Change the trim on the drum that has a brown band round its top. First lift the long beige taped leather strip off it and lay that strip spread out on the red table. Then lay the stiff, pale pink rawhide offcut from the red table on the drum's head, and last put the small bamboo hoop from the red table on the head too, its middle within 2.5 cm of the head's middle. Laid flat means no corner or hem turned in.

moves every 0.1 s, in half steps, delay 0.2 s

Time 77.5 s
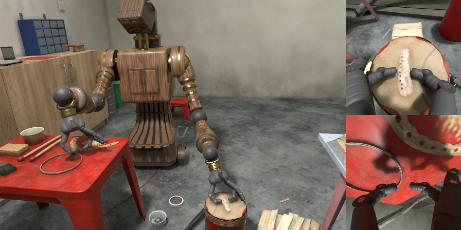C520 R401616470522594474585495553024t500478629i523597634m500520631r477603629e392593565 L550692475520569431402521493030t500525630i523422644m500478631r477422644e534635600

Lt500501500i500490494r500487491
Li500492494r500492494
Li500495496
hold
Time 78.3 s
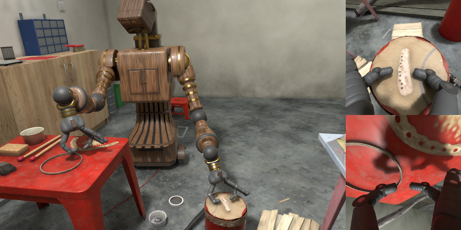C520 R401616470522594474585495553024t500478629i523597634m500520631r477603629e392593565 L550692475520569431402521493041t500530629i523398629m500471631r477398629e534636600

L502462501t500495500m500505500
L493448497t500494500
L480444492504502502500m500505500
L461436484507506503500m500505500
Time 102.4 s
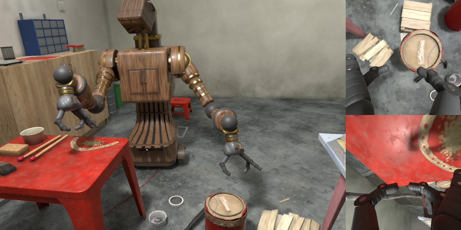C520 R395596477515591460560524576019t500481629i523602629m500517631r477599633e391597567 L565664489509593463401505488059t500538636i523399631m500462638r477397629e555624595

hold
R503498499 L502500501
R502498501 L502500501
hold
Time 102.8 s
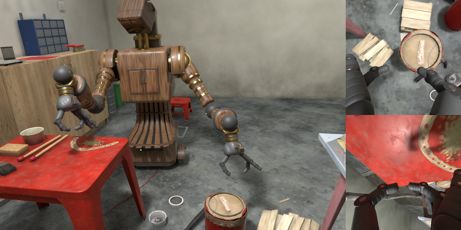C520 R395596476515591460560524577019t500481629i523602629m500517631r477599633e391597566 L565663489509593464401505488059t500539637i523399631m500462638r477397629e555624595

R500500500 L500498500
R503500499 L502500501500500500500
R503498499
hold
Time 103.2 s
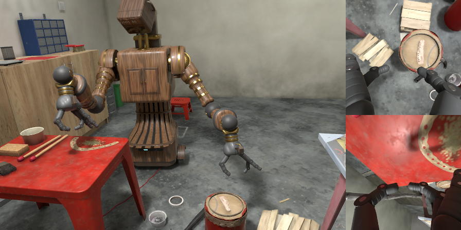C520 R394596477515591460560524576019t500481629i523602629m500517631r477599633e391597567 L565664489509593464401505488059t500539636i523399631m500462638r477397629e555624595

hold
hold
hold
hold
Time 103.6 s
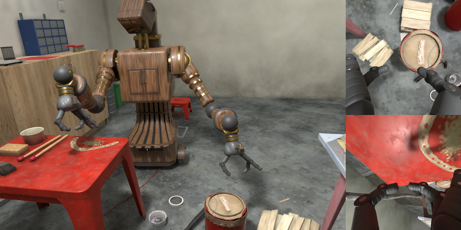C520 R395596476515591460560524577019t500481629i523602629m500517631r477599633e391597567 L566664489509593463401505488059t500539636i523399631m500462638r477397629e555624595

hold
hold
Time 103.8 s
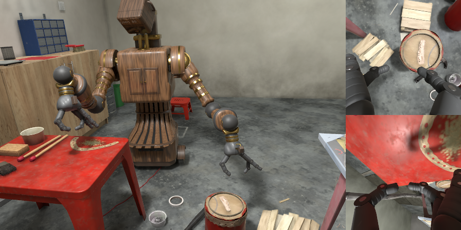C520 R395596476515591460560524577019t500481629i523602629m500517631r477599633e391597567 L566664489509593463401505488059t500539636i523399631m500462638r477397629e555624595

hold
hold
hold
L499498502
R497498503 L498498499
hold
hold
L498498499
done
